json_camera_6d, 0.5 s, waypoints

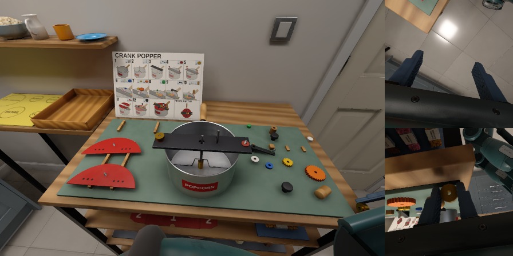R 470 216 430, -70 51 50, -2 69 -73, 25. L -427 109 304, 1 76 65, 31 62 -72, 78. Base. Head -13 41. Camera 1313, 0 -76 -65
{"right": {"position": [0.470, 0.216, 0.430], "rotation": [0.718, 0.515, 0.468, -0.017, 0.686, -0.728], "gripper": 0.025}, "left": {"position": [-0.427, 0.109, 0.304], "rotation": [0.952, -0.205, 0.228, 0.307, 0.621, -0.721], "gripper": 0.078}, "base": [0.000, 0.000, 0.000], "head": [-0.229, 0.708]}

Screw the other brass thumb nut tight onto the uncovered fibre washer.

{"right": {"position": [0.434, 0.173, 0.425], "rotation": [0.634, -0.160, 0.757, 0.428, 0.887, -0.171], "gripper": 0.000}, "left": {"position": [-0.427, 0.110, 0.304], "rotation": [0.952, -0.206, 0.228, 0.307, 0.621, -0.721], "gripper": 0.078}, "base": [0.000, 0.000, 0.000], "head": [-0.227, 0.708]}
